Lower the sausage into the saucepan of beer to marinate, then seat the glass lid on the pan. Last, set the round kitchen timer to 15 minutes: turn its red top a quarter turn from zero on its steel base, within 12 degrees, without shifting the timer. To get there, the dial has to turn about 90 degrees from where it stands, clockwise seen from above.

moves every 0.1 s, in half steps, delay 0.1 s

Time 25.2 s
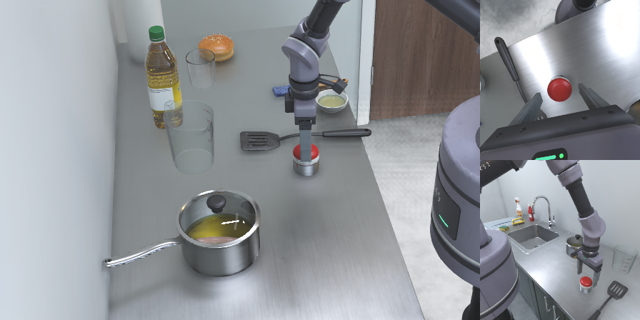C540 R527798616501600500494500400086e562663590

R500524500
R500514500
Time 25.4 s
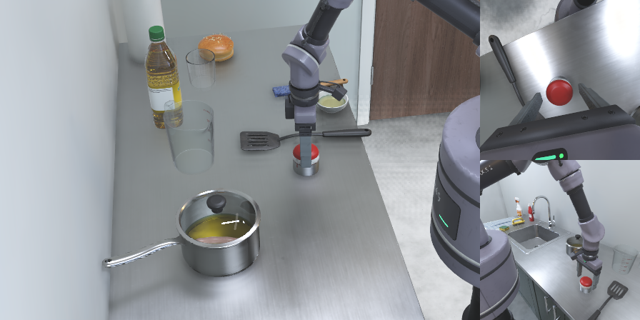C540 R527803616501600500494500400086e560667590

R500506500
hold
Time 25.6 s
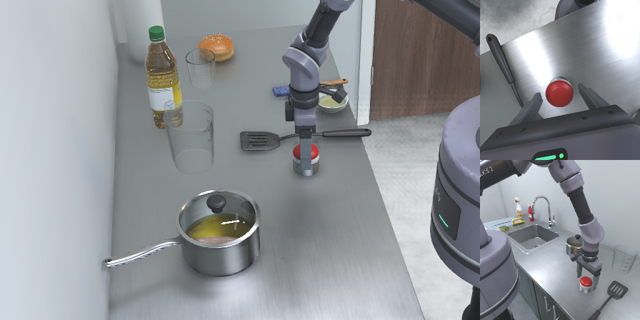C540 R527805616500600500494500400086e560668591

hold
R500500500500500500460
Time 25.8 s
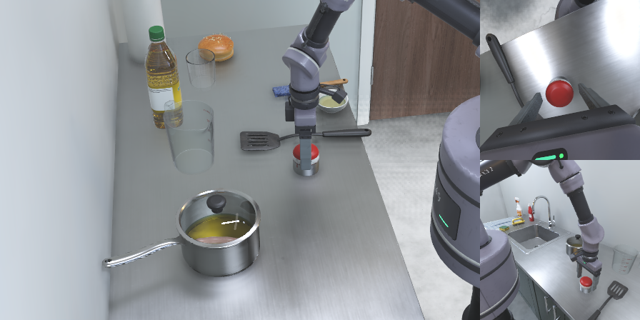C540 R527805616500600500494500400086e560668591

R500500500500500500460
R500500500500500500460
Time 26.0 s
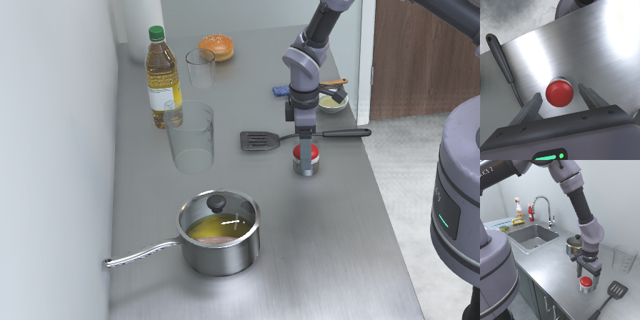C540 R527805616500600500494500400086e560668591

hold
R500500500500500500460
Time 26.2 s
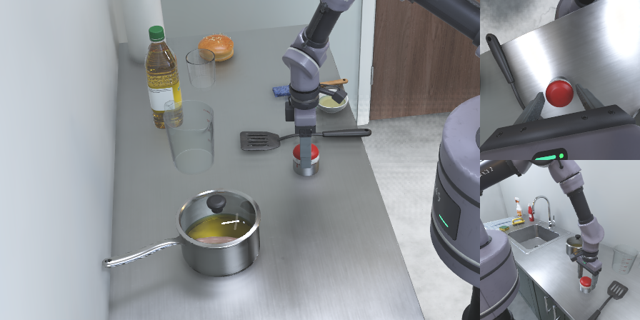C540 R527805616500600500494500400074e560668591

R500500500500500500490
R500502500500500500490
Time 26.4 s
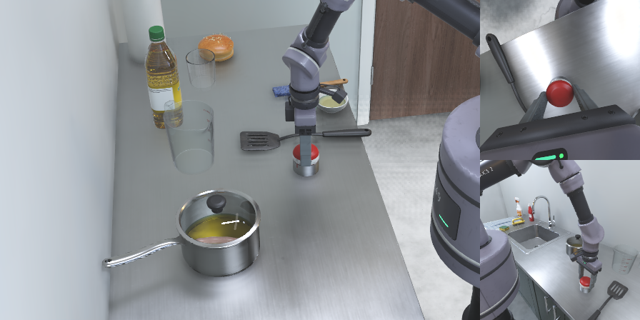C540 R527805616500600500494500400061e560668591

R500508500500500500490
R500510500500508500500
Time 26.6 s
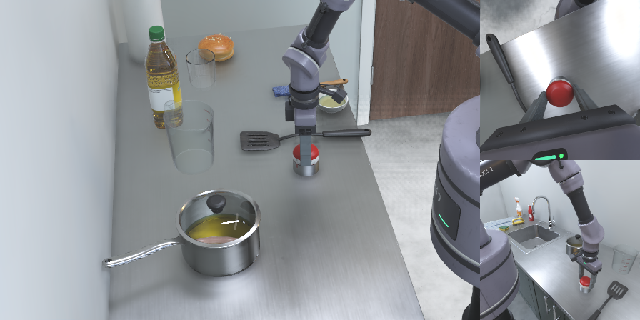C540 R527805616500600500494500400061e560668591

R500510500500524500500
R500510500500542500500
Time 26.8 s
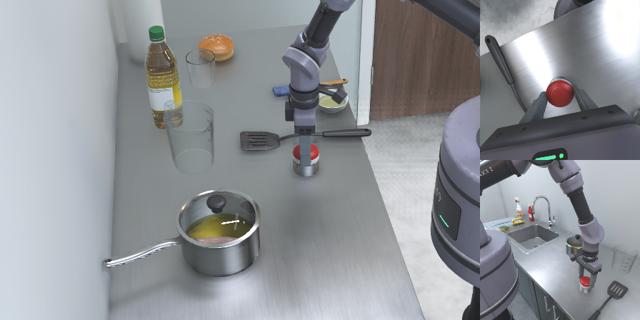C540 R527805616500600500489500401061e560668591

R500510500500554500500
R500510500500562500500
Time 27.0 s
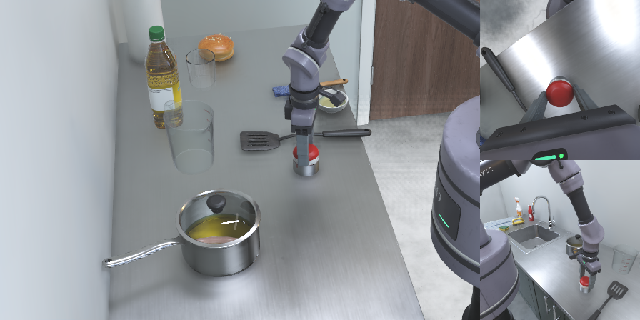C540 R527805616500600500472500404061e560668591

R500510500500568500500
R500510500500572500500
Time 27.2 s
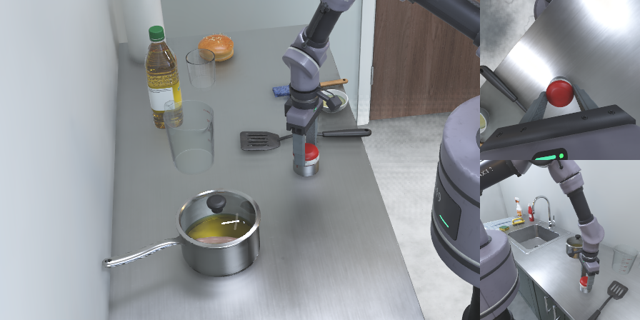C540 R527805616500600500450500413061e560668591

R500510500500576500500
R500510500500576500500
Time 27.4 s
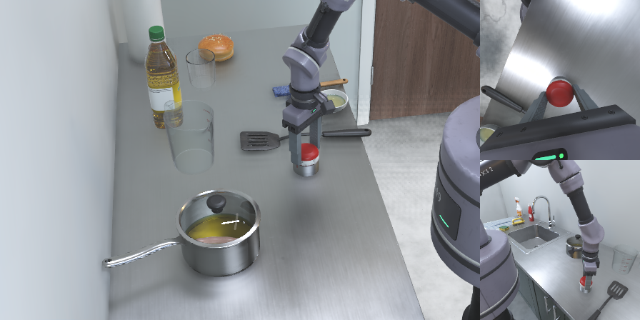C540 R527805616500600500428500430061e560668591

R500510500500574500500
R500510500500570500500
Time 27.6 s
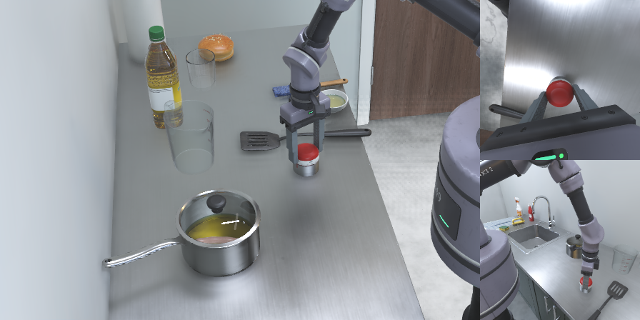C540 R527805616500600500415500447061e560668591

R498510499500566500500
R498510499500558500500
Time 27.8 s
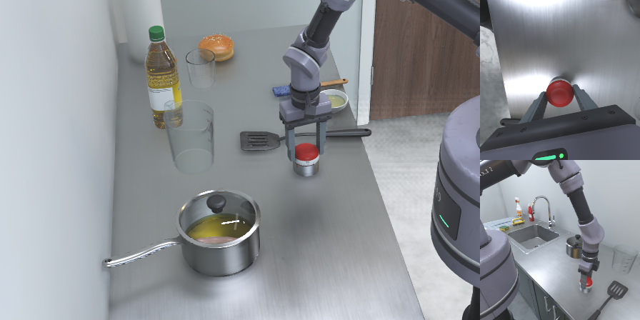C540 R527805616500600500404500471061e560668591

R498510499500548500500
R498510499500534500500
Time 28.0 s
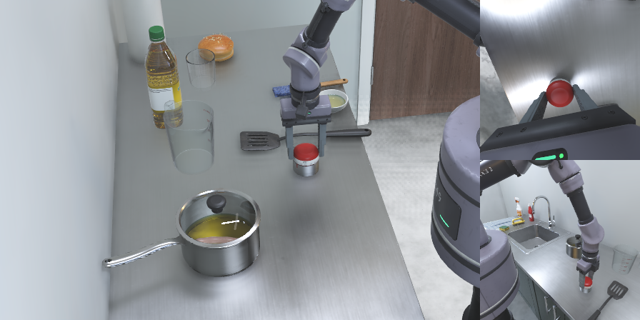C540 R527805616500600500400500497061e560668591

hold
R498510499500504500500
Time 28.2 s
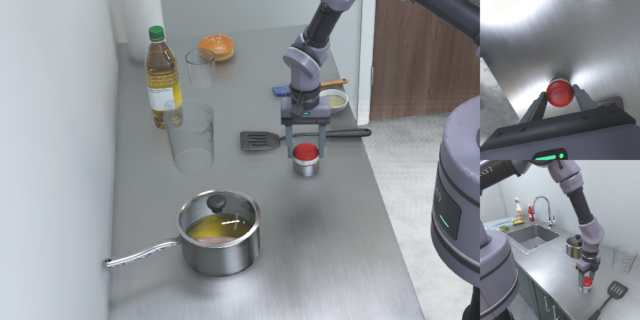C540 R527805616500600500400500508061e560668591

hold
hold
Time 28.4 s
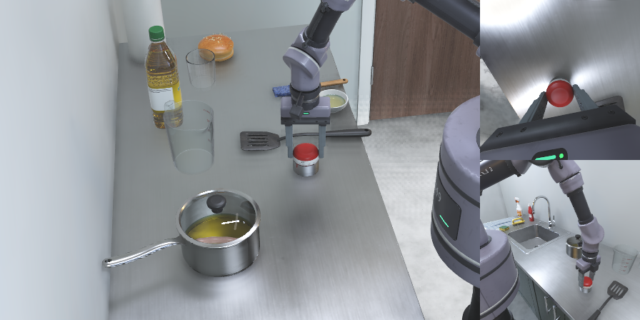C540 R527805616500600500400500508061e560668591

R498510499500500500525
hold
